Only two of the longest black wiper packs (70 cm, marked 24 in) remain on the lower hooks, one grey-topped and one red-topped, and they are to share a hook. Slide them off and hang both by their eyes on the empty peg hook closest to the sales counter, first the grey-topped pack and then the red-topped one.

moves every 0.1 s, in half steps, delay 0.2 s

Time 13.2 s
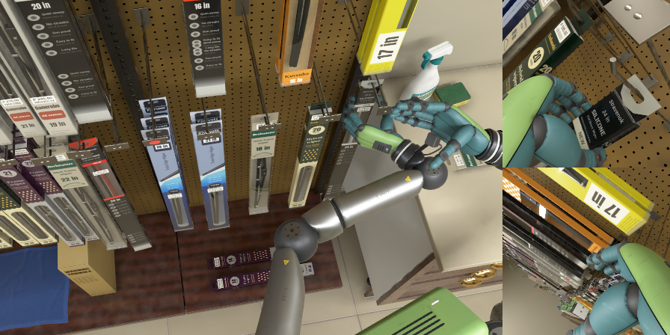C564 R574691357412482456457490590096t515488623i521606624m504606625r487607622l472604602e677771338 L570751413487505599599502513048t515485625i521422625m504422625r487423622l473424609e528767333

Lt501505500i500495500m500495500r500494500l500493500
Lt500505500i500495500m500495500r500494500l501493500
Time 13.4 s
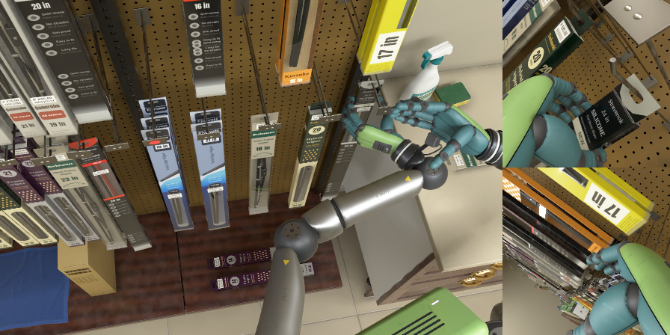C564 R574691357412482456457490590096t515488623i521606624m504606625r487607622l472604602e677771338 L570750413487505599599502513051t515487625i521421625m504421625r487421622l473422609e528767333

hold
Lt500501500l500497500
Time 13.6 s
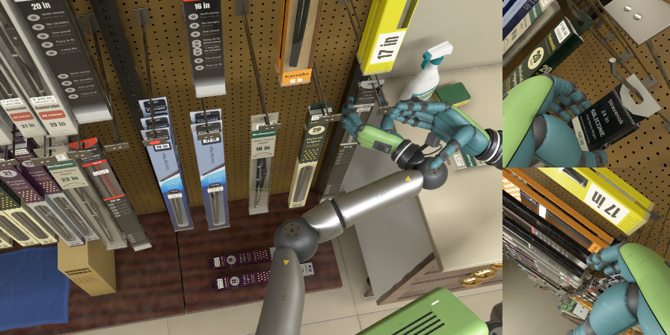C564 R574691357412482456457490590096t515488623i521606624m504606625r487607622l472604602e677771338 L570750413487505599599502513058t515490625i521417625m504417625r487417622l473417609e528767333

L500500497r501500500l499498500
L503500482
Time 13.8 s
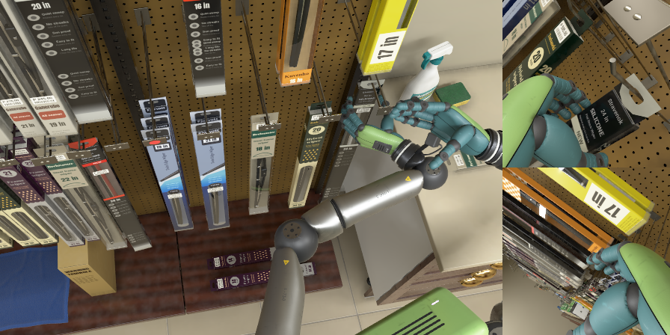C564 R574691357412482456457490590096t515488623i521606624m504606625r487607622l472604602e677771338 L570750413487505599599502513060t515491625i521416625m504416625r487415622l473415609e528767333

L507502462500502500500l500499500e496530496
L511502443500506500500e501576483
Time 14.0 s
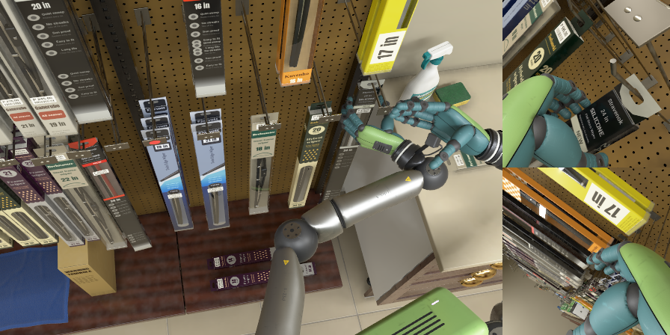C564 R574691357412482456457490590096t515488623i521606624m504606625r487607622l472604602e677771338 L570750411487505599599502513060t515491625i521416625m504416625r488415622l472414609e527767333

L510500427500512500500e500598473
L507498411500520500500e491598468
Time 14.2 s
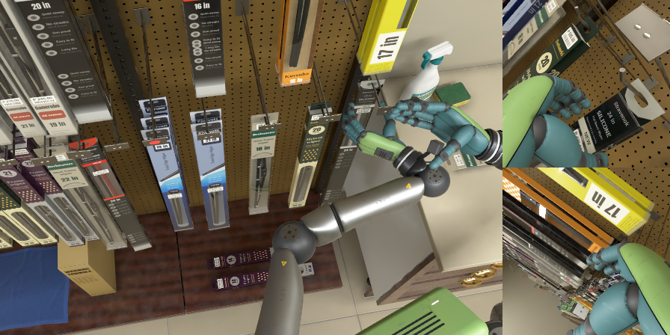C564 R574691357412482456457490590096t515488623i521606624m504606625r487607622l472604602e677771338 L571751405490505599599502510060t515491625i521416625m504416625r488415622l472413609e527775331

L499500402501524499500t500498500i500502500m500502500r500502500l500502500e481592466
L465500416501518499500t500496500m500501500e466578468
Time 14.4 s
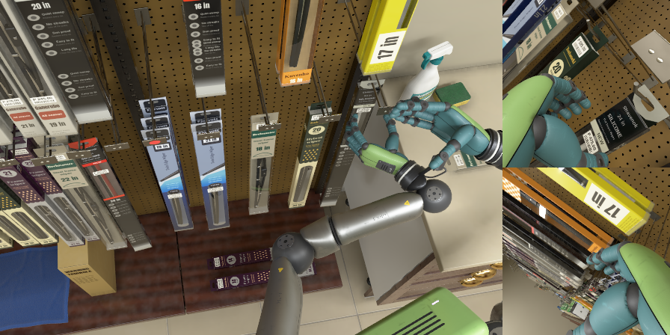C564 R574691357412482456457490590096t515488623i521606624m504606625r487607622l472604602e677771338 L572751396497506600600502503060t515491625i521416625m504416625r488415622l473413609e526785328

L430500439t500499500m500502500e449564473
L409500463503498500500t500497500i500502500e436546479
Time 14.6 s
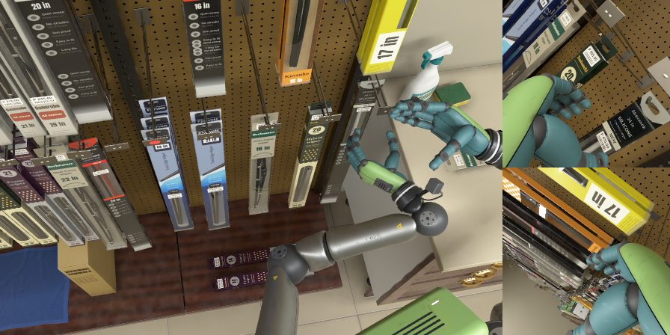C564 R574691357412482456457489590096t515488623i521606624m504606625r487607622l472604602e677771338 L569750386504506600600501495057t515489625i521417625m504417625r488417622l473415609e522794324

L399500477503494500500t500501500i500501500
L393500482501492499500i500499500
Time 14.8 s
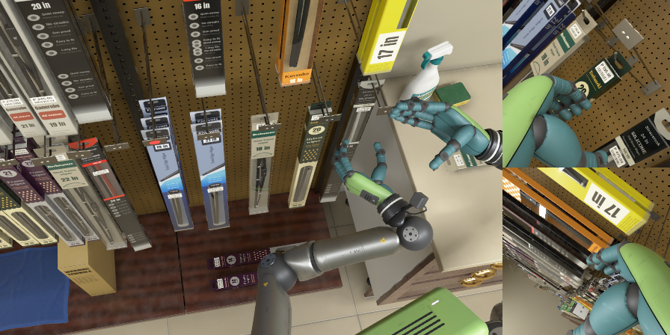C564 R574691357412482456457490590096t515488623i521606624m504606625r487607622l472604602e677771338 L559751381504505600600501496056t515488625i521418625m504418625r488417622l473415609e516800322

L393502482500492500500t500501500i500499500
L399500483501492501500e445540466
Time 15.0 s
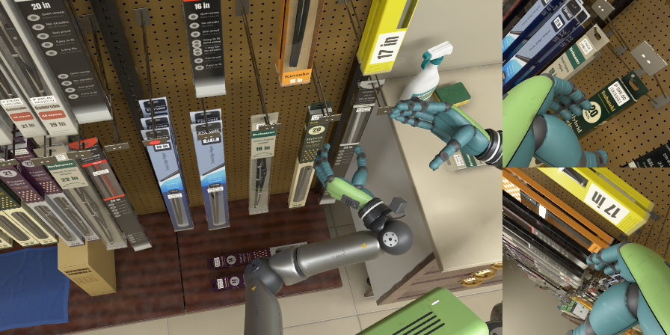C564 R574691357412482456457490590096t515488623i521606624m504606625r487607622l472604602e677771338 L547751379502505600600500498055t515488625i521418625m504418625r488417622l473415609e507803320

L398500484503490500500e466554453
L396502482501490499500e459542456
